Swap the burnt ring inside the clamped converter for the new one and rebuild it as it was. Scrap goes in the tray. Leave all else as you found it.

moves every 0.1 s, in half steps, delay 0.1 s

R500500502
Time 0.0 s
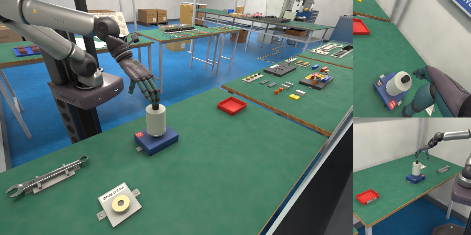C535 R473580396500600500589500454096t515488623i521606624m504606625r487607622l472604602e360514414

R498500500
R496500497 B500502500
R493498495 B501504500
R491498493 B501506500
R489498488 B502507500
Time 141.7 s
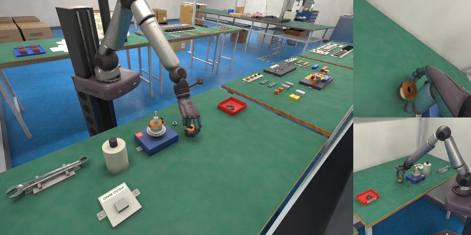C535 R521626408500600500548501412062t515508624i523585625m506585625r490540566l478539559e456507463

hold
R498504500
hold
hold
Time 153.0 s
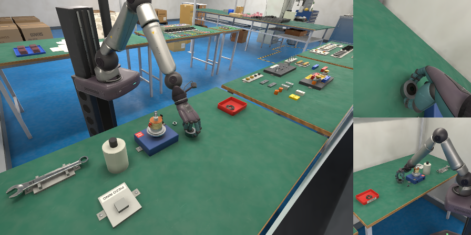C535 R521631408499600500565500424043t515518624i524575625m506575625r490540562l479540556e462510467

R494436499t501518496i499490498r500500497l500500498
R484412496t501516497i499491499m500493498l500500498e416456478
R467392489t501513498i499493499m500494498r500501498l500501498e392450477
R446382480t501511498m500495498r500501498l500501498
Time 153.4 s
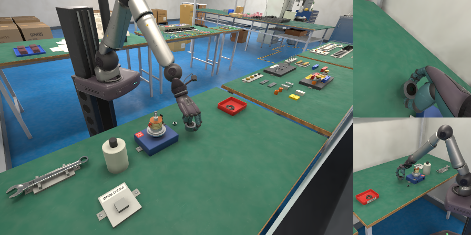C535 R520620408500600500565500424043t515517624i524575626m507575625r490540558l479540553e454505466

R425384473t501510499i499494499m500495499
R410394467r499501499
R402402464t501512498
R398406464r500502499
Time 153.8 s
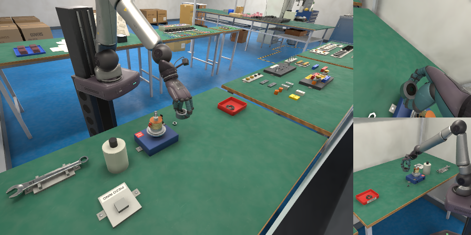C535 R509603404500600499565500424044t515517625i524575626m507575625r490541557l478541552e433497465

R400410464
R408422467t500511498
R419442471
R437474477
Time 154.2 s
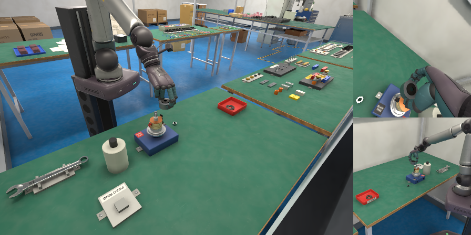C535 R493588398500600500565500424043t515517624i524575626m507575626r490543556l478541551e418493472

R456508484t501513498i499493499m500494498
R473528492t501514498
R486530496i499492499
R494520499
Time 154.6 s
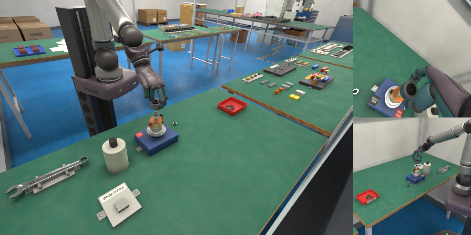C535 R484588395500600500565500424043t515517624i524575626m507575625r490543556l478541551e415492474

hold
hold
hold
Rt501512499i499494499
hold
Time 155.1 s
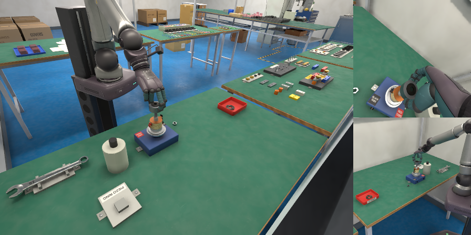C535 R484590394500600500565500424043t515517624i524575626m507575625r490543556l478541551e415493472

Rm499495499
Rt501511498
Rt501509498i500495499m500496499
Rt501508499i500496499m500497499
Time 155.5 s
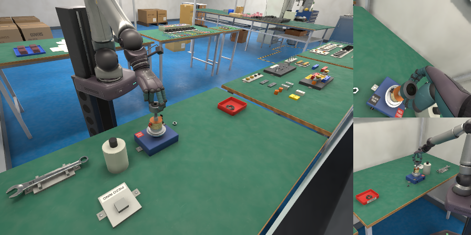C535 R484590394500600500565500424043t515517625i524575626m506575625r490543556l478541551e415493472

R498498500t500509499i500495499m500496499r499500501
R498506500t500513498i499493499m500494498
R500516500502500502500t501517497i499491499m500493498
R500528502r500500499
